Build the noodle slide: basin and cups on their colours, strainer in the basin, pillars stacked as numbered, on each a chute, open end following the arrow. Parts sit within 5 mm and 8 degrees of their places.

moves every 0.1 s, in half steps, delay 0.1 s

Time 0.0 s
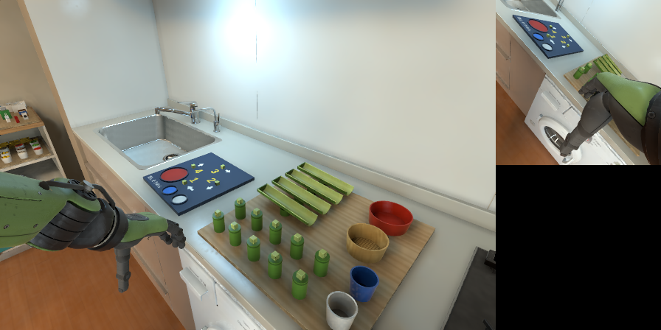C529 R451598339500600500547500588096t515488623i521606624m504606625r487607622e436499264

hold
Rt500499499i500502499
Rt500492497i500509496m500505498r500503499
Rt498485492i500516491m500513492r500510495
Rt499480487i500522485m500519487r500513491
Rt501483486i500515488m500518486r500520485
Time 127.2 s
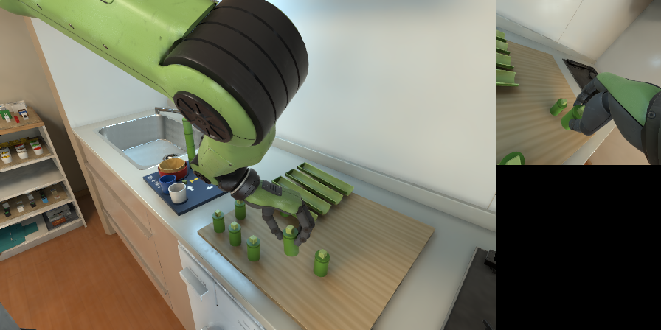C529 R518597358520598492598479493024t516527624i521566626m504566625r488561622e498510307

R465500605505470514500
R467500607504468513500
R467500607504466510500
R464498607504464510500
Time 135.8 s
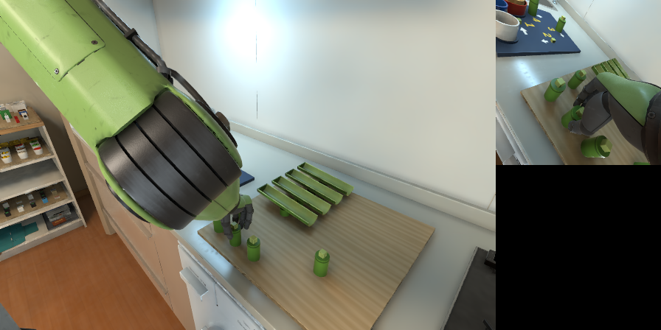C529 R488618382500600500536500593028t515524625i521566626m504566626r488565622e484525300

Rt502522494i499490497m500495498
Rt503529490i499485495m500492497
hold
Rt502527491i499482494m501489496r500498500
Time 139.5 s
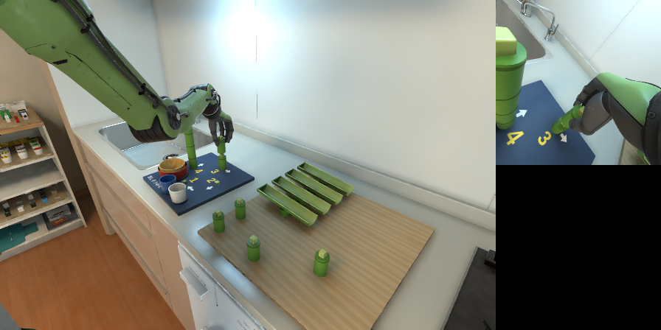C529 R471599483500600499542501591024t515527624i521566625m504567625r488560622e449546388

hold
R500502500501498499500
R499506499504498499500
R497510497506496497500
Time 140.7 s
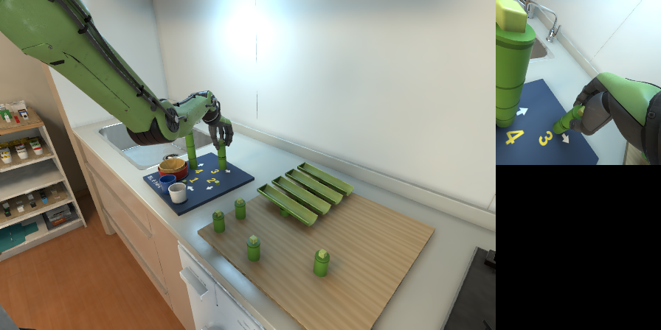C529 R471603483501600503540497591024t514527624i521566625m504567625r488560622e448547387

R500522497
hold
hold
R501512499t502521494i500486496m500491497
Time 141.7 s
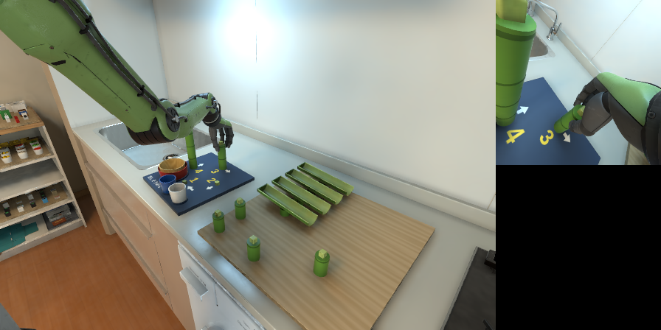C529 R471604483501600502540498591029t515525624i521568626m504569626r488562622e448547387

R506434475504504496500
R512448444504506496500
R520474414503508494500r500504500
R525492396504508493500
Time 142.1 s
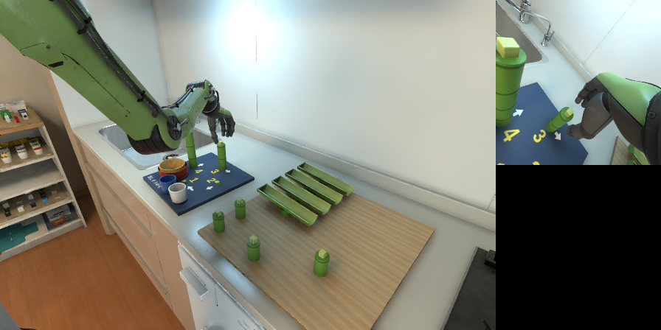C529 R472593477503600505543494590048t515516624i521579626m504579626r488578622e451550379

R526498392506508494500
R526502392507508493500
R526502394509506495500
R526502394510502493500
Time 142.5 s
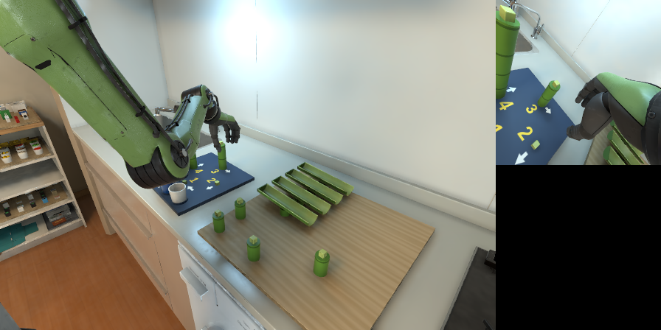C529 R478592455509599509547488587050t515515624i521579626m504579626r488579622e459555356

R528500393511500495500
R528502393510496496500
R528502393506490497500
R526504394502482496500
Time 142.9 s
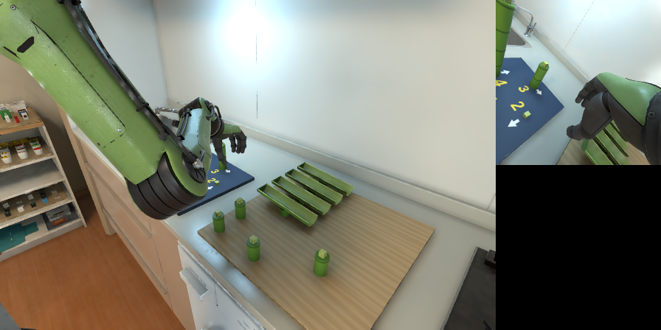C529 R484592434512598517547480586050t515515624i521579626m504579626r488579622e472549330

R526512400494476497500
R522538416493478501500
R517564434494482506500
R511574459501490507500
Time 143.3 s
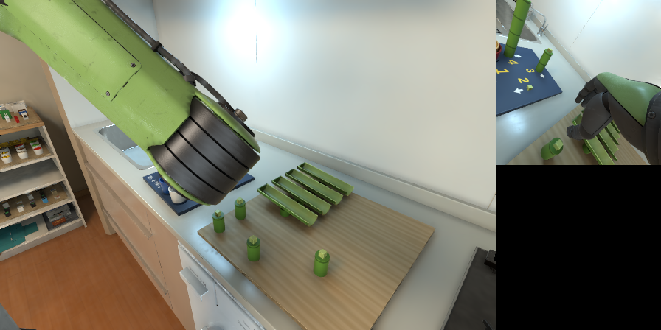C529 R489595414511598517533480592050t515515624i521579626m504579626r488579622e489529314

R505566482506494506500
R499540496
R500514500501500501500
hold
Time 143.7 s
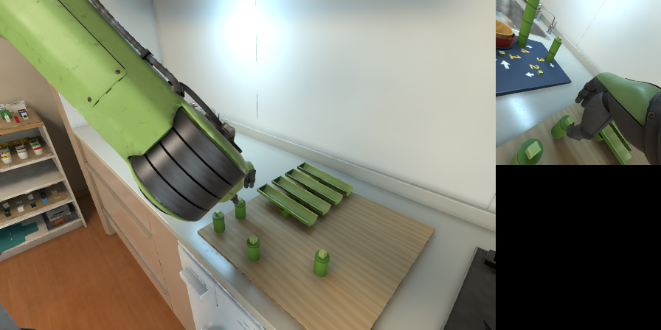C529 R491608408506598519529480594050t515515624i521579626m504579626r488579622e484532310

R500500500
R499504499t500505500i500495500m500495500r500495500
R499524499t500506500
R499542499501502499500i500494500m500494500r500495500
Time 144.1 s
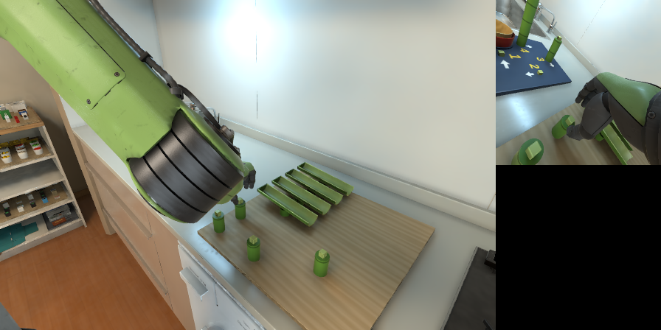C529 R491608408506598519529480593048t515515624i521578626m504578626r488578622e484532310

R496548498t500504500i500494500m500494500r500494500
R497540500t500504500i500494500m500494500r500494500
R500524500500502500500i500494500m500494500r500494500
R501510501t500504500i500494500m500494500r500494500
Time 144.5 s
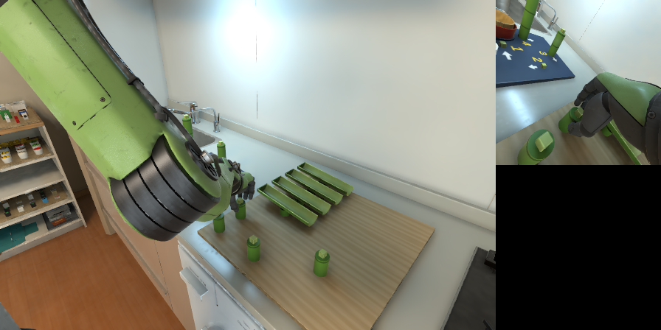C529 R490617408506598520530479593034t515521624i521570626m504570626r488570622e477539311

R500504500t500504500i500494500m500494500r500494500
Rt500499500i500498500m500497500r500494500
Rt501510498i500494498m500497498r500495500
Rt502521494i500488496m501495497
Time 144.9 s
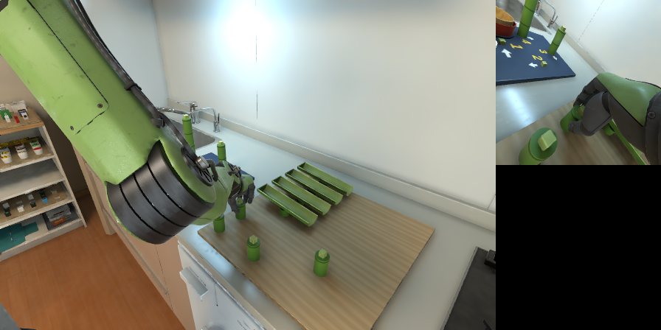C529 R490618408506598520531479593028t515523625i521566626m504566626r488563622e476540312

Rt503529490i499484494m501492496
hold
R500496500i499483494m500490497r500499500
R499480501
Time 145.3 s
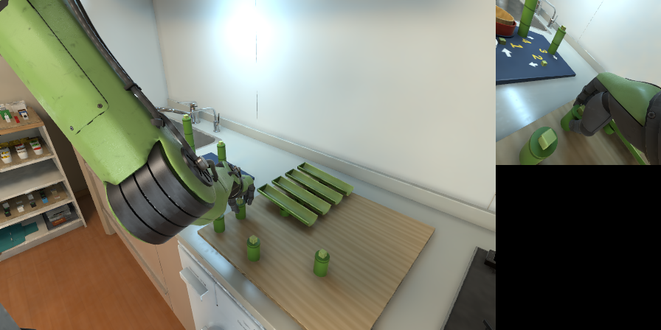C529 R490618408506598519531479593025t515526624i521565625m504566625r488560622e476540312

R497462506499498499500t502526491
R492446524500500497500
R488438545503504497500
R479442573506510497500
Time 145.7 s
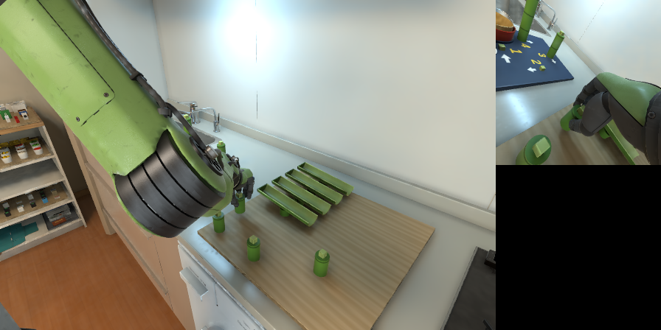C529 R490611410507598519530480593024t515526624i521565625m503565625r488559622e479537311

R473452593506514497500
R470458604503514497500
R469460607501510499500
R471460605500506497500
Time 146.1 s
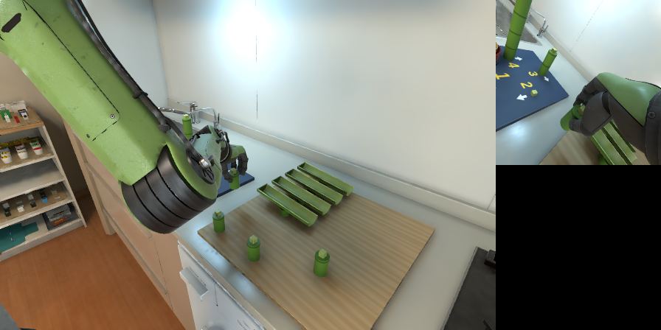C529 R485601427511597521538476590024t515526624i521565625m503565625r488559622e474546322

R472460604499504499500
R474460606499502501500
R474462606499500501500
R474460606499498501500
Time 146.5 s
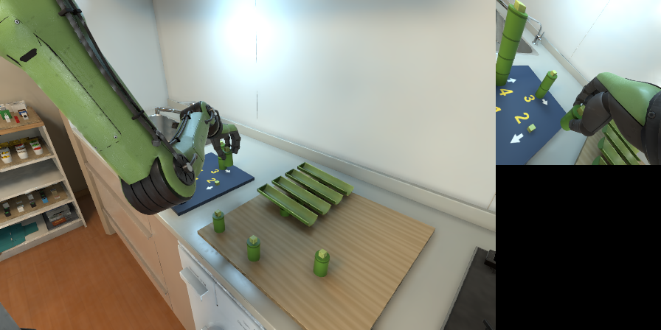C529 R479593449512597520541477588024t515526624i521565625m503565625r488559622e463555343

R472460604499496501500
R472462604500494503500
R475470599501492501500
R481494576501494501500
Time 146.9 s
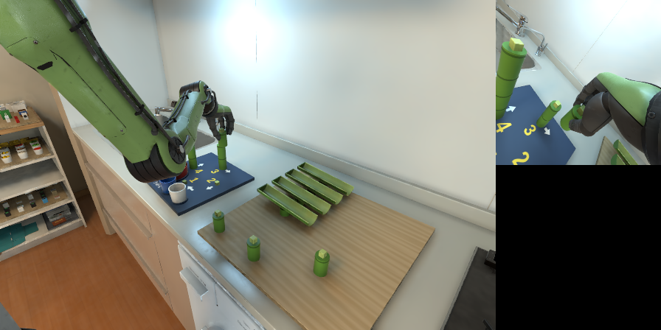C529 R474585471510598519539479590024t515526624i521565625m503565625r488559622e454554366

R489518549500496503500
R494522523
hold
hold
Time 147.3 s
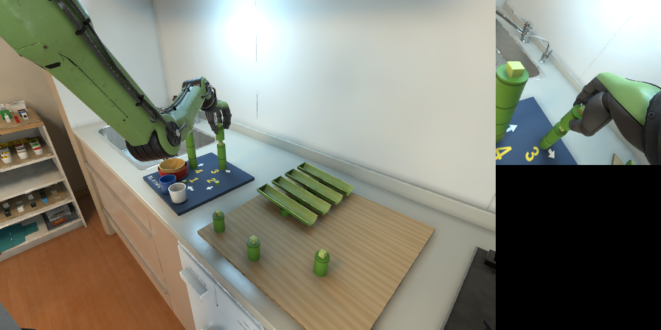C529 R471586483507598519536479591024t515526624i521565625m503565625r488559622e450551378

hold
hold
R500502500496496496500
R500504500493494493500
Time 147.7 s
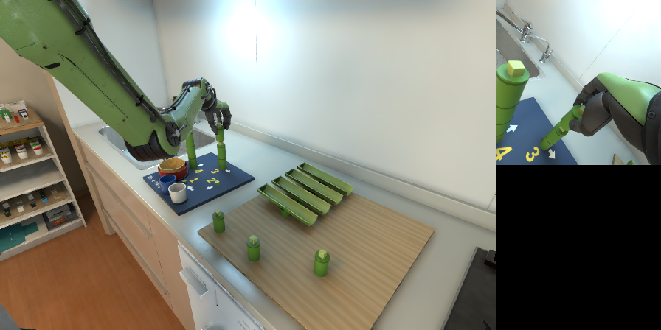C529 R471586482507598520536479591024t515526624i521565625m503565625r488559622e450551378

R500506500
R500508500499498499500
R500510500
R500510500
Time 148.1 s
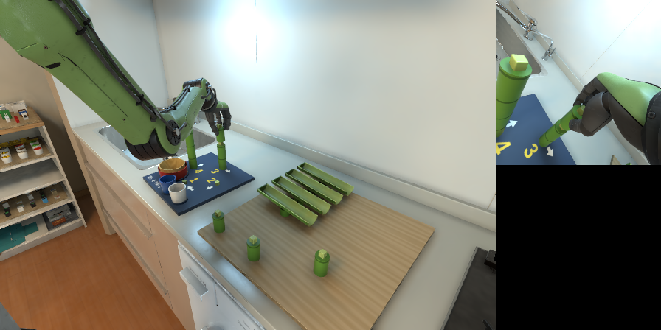C529 R471588482510598517532481593024t515526624i521565625m503565625r488559622e450551378

R499512499
R499512499499498499500
R501516499
R501518499
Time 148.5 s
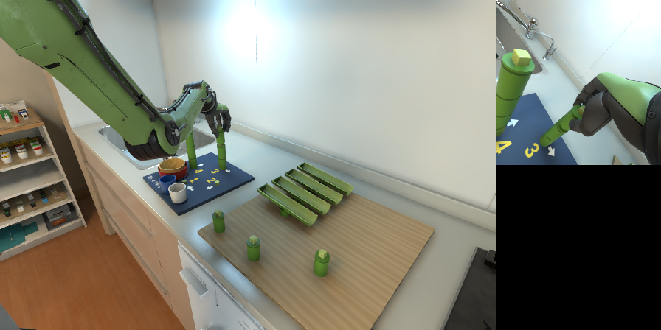C529 R471589482510598517532481593024t515526624i521565625m503565626r488559622e450551378

R501520499
R501522499
R501522499497500500500
Rt501525492m501490496
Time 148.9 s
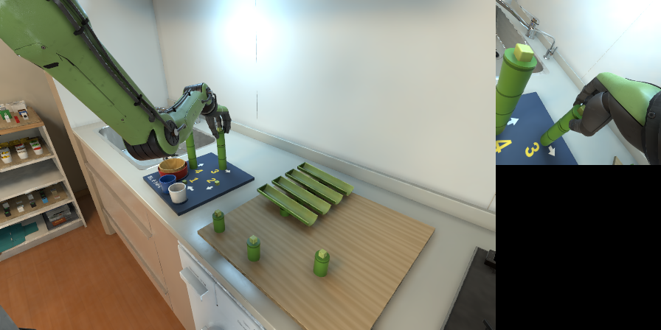C529 R471591482510598517531480593024t515526624i521565625m503565626r488559622e449551379

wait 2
Rt500516496i499489497m501494498
R501510499t500503500i500498500m500499500
Rt500499500i500501500m500501500r500501500
R501504499t500498500i500503500m500502500r500503500
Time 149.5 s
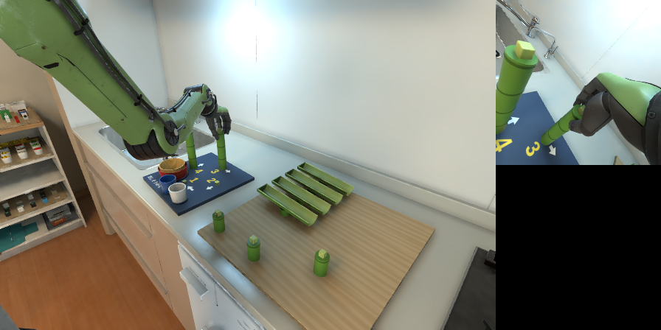C529 R471592482510598517531481593026t515525624i521566626m504566626r488559622e449551379

R501488499500502500500t500497500i500504500m500504500r500505500
R503462497503504500500t500495500i500506500m500507500r500509500
R507436490504508502500t500490500i500511500m500511500r500516500
R515424478506512503500t500492500i500509500r500514500
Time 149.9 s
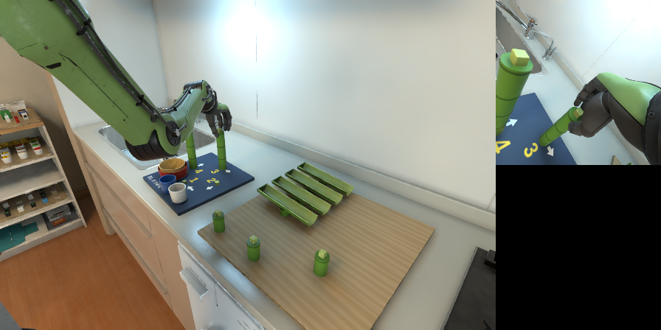C529 R471587482510598517533480592036t515521624i521572626m504572626r488566622e450551378

R529440447501516501500t500495500r500510500
R546468417497522503500
R554490401496526501500
R556496396497526503500
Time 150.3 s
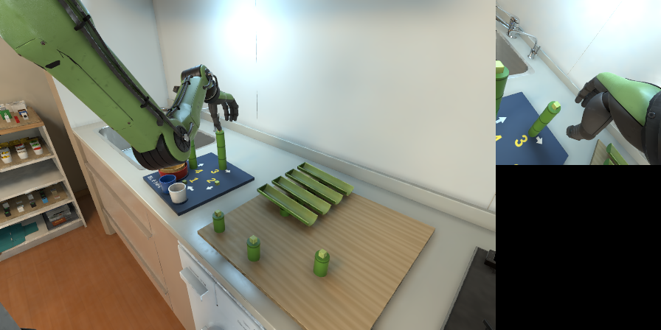C529 R478577470511598517545480587050t515514624i521579626m504579626r488579622e457552370

R553500396499528501500
R554500398500528500500
R554500398500528500500
R554500398500530500500
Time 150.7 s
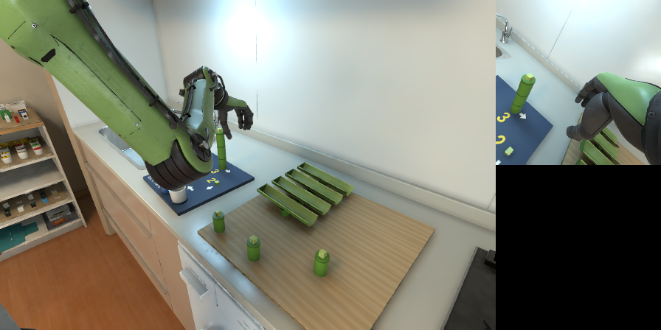C529 R490577448513598514561481577050t515514624i521579626m504579626r488579622e469551352

R554500398500530500500
R554500398501530499500
R554500398500532497500
R554500398499534496500
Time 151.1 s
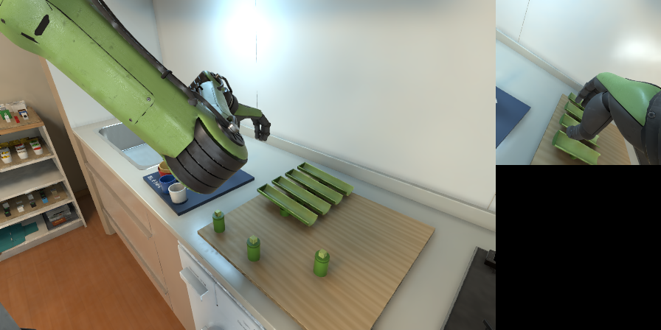C529 R501577427516598512576480562050t515514624i521579626m504579626r488579622e485540334

R556500399497534494500
R554502401499534493500
R553502399499536490500
R552502398499538487500
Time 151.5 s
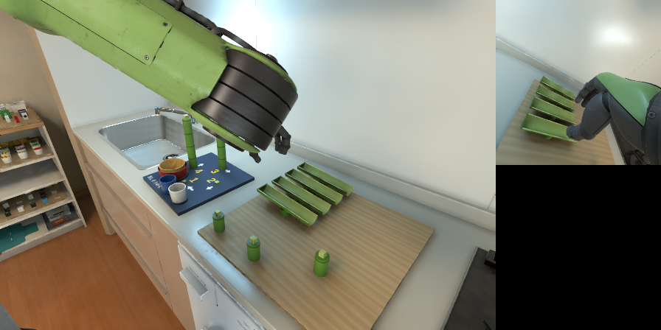C529 R513577406523597507587476542050t515514624i521579626m504579626r488579622e499519323

R550500399499538484500
R550500399498536480500
R552502398496532479500
R553504399496530479500
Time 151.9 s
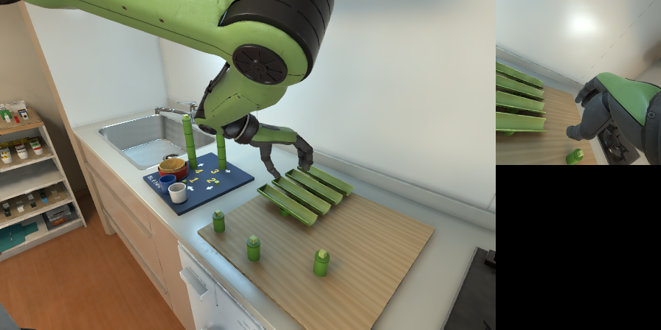C529 R524577385535594499592466520050t515514624i521579626m504579626r488579622e507501322

R557512404498528480500
R559524408497524486500
R548552420500518503500
R532578436507512519500
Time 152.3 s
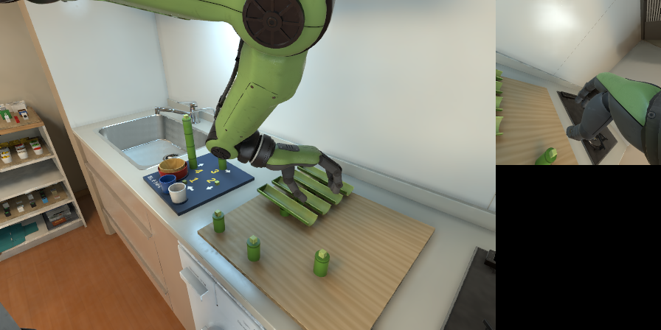C529 R535580365545589491589455504050t515514624i521579626m504579626r488579622e509494323

R519594459512506530500
R512598478513502534500
R506590492513498531500
R501574499512498524500
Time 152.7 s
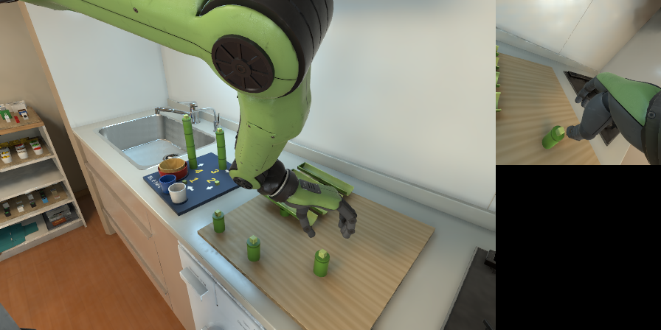C529 R539600358525597497597475498050t515514624i521579626m504579626r488579622e504501313

R500542500508498514500
R499516501
hold
hold
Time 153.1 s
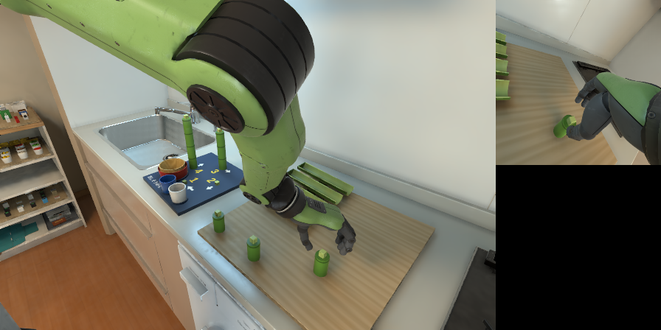C529 R539608358516599502599484498050t515514624i521579626m504579626r488579622e499509309

R500498500
hold
R501498499
hold
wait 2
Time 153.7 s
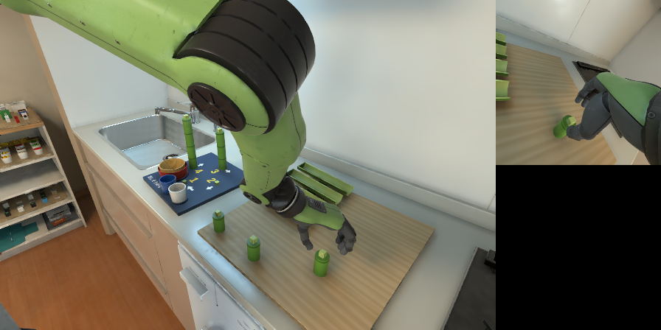C529 R539608358516599502599484498050t515514624i521579626m504579626r488579622e499508309

R500522500499506501500t500506501i500495500m500494500r500494500
R497544500496510504500
R494550500496510504500t500505500i500494500m500494500
R499538501498506504500t500505500i500494500m500494500r500494500
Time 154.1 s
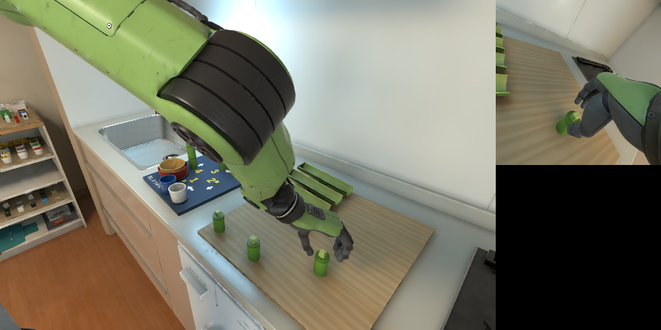C529 R538614357515599499599485494041t515519625i521575626m504574626r488574622e495515308

R500524503t500505500i500494500m500494500r500494500
R500510500499502501500i500494500m500494500r500494500
R500502500t500505500i500493500m500494500r500494500
R499500499500500500500t500506500i500493500m500494500r500494500
